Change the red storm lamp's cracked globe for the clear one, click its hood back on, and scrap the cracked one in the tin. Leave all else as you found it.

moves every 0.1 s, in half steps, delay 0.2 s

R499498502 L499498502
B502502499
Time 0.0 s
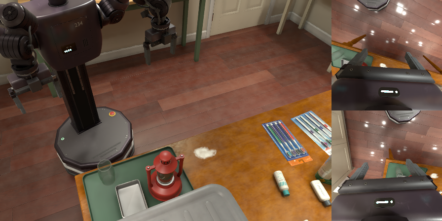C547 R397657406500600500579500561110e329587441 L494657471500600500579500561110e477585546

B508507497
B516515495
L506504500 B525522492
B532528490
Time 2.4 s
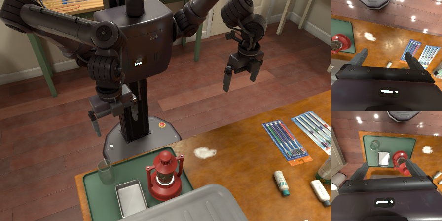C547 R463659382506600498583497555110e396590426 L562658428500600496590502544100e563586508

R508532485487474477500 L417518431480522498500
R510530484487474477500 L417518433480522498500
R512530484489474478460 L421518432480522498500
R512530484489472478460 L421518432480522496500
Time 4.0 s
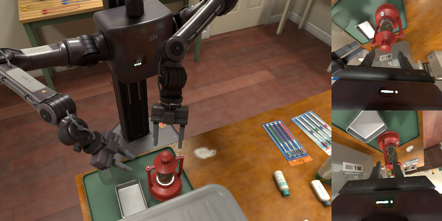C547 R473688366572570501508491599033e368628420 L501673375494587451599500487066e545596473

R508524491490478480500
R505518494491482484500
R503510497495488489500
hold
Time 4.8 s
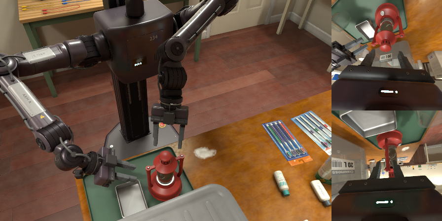C547 R474694363581557510488500599033e370630417 L501672375494587450599500487066e545596473

hold
hold
R500496506 L502498506
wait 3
R525516507498498501500 L494518493500502500500
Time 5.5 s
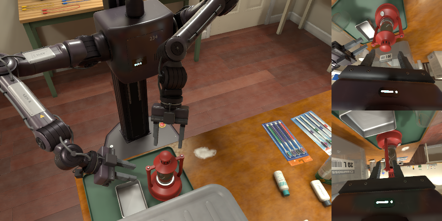C547 R474694364581557510488499599033e370630417 L501672375494587450599500487066e545596473

R545532511 L490538486
R534528509 L495530489
R514508504 L497510497
L499498502498500501500
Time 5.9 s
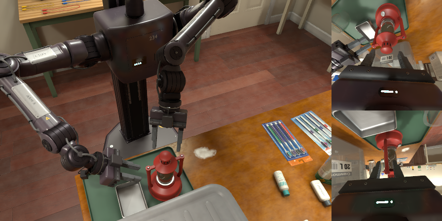C547 R480699365581558511486500599033e374629413 L500678373494587451599500486066e544599469

hold
L501498504
R501500502
hold
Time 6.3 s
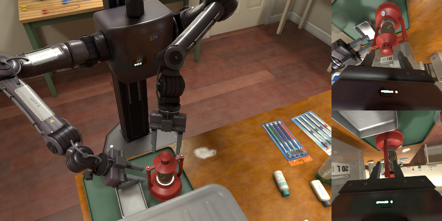C547 R481699365581557511487500599033e374629413 L499678373493587450599500486066e544599469

hold
R518512505 L498512494
R536524508 L498526488
R538526507 L500528485
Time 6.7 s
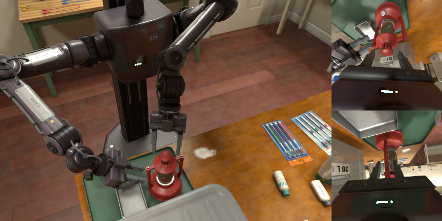C547 R482700365581557511487500599033e376629412 L499679372493586450599500486066e544600469

R527518506 L500518492
R514506504 L499508498
hold
hold
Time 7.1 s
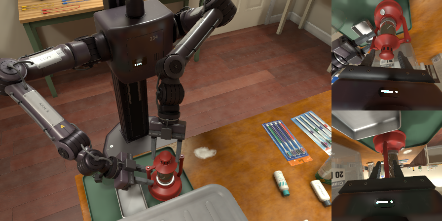C547 R489705366581558511487500599033e381629408 L499684369493587451599500486066e543603466

R499498502500502500467 L501498504500500500461
hold
hold
hold
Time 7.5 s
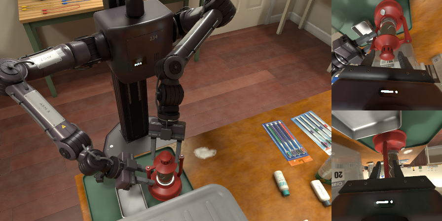C547 R489705366581557510487500599033e380629408 L499684369493587450599500486066e543603466

hold
hold
hold
hold
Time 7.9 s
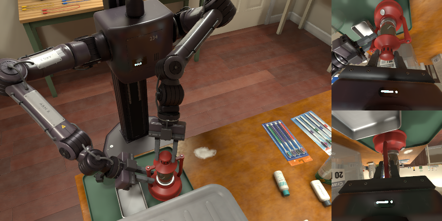C547 R489705366581557510488500599013e380629408 L499684369493587451599500486040e543603466

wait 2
R502500506 L501496504
R502502506 L501494504
R501504504 L501490502e492496500
R499506504 L501486502
L501482502
R501508504 L501476504
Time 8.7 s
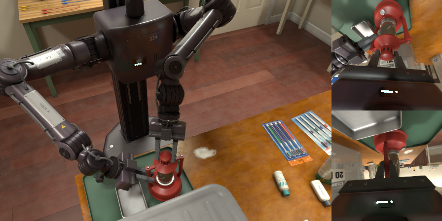C547 R489705366581557510488500599013e380629408 L499684369493587451599500486040e542602466

L501470504
R499508504 L500478506
L501488502
L501484502
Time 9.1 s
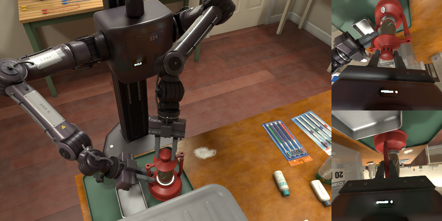C547 R489705366581557510488500599013e381629408 L499680370493586450599500486040e542601467

R499506504 L501480504
R499504504 L503478503
R499500504 L501480504
R499498504 L501484504
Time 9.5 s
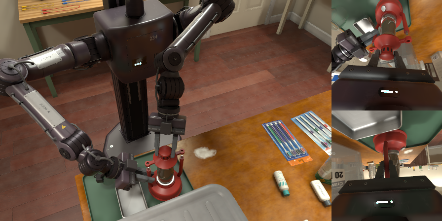C547 R489705366581557510488500599013e381629408 L499676369493587450599500486040e542599468

L501488504
hold
hold
hold
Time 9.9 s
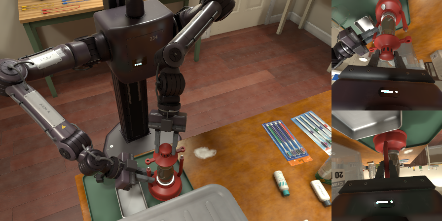C547 R489705366581557510488500599013e380629408 L499673369493587451599500486040e542599469

R499498504500500500524
hold
hold
hold
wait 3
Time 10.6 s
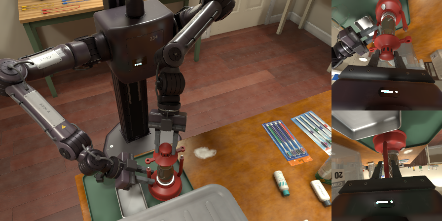C547 R489705366581557510488500599037e380629408 L499673369493587450599500486040e542599469

hold
R499490502499500504540 L514498511
R497478503499504511540 L537498524e529494519
R499464502499506517527 L562496538e548490534
R499452502498508521500 L580496549e561492544
